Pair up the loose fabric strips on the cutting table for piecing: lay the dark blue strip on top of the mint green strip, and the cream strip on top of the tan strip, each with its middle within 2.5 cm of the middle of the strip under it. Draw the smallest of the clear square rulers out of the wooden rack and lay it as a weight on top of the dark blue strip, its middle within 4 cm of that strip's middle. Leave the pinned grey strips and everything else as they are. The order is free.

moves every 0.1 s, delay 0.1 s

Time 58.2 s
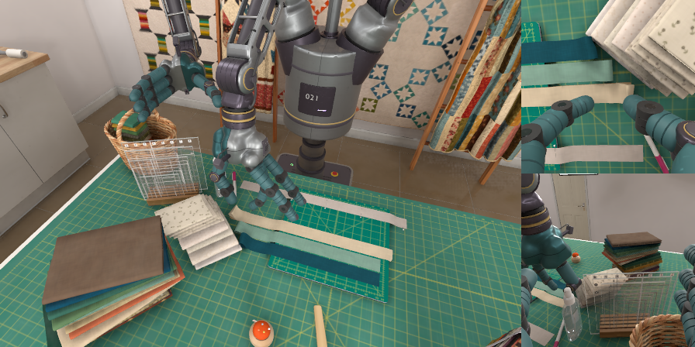C544 R434612443509506401400501491201t500381732i537616735m500616735r463616735e420498555 L483661388501598478408510539040t500536732i537336707m500467735r463336707e528504482

L522494470503505493500
L522495469503505493500
L523495469503505492500
L522495470503504492500
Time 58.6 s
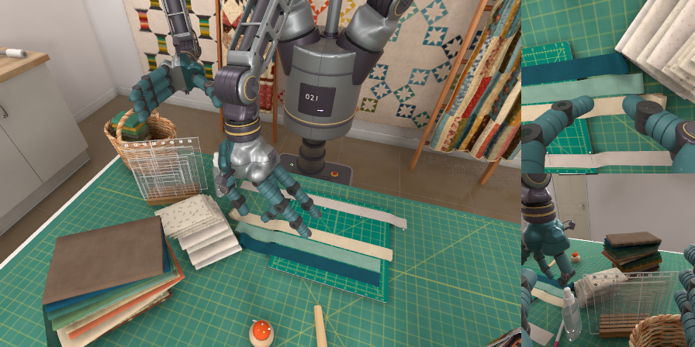C544 R434612443509507401400501491201t500381732i537616735m500616735r463616735e420498555 L493659373512598484414518547040t500535732i537336707m500467735r463336707e532514470

L520496473503504494500
L517496477502504495500
L513497483500503496500
L508498491500501498500
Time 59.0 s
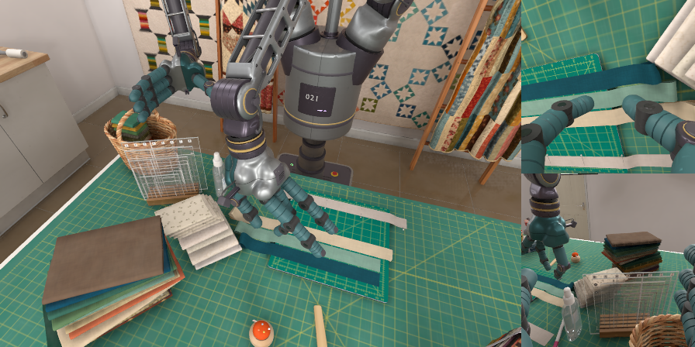C544 R435612442509507401400501491201t500381732i537616735m500616735r463616735e420498555 L501658363519597487418523553040t500535732i537336707m500467735r463336707e534524463

L504498497
L502498500499501500500
hold
hold
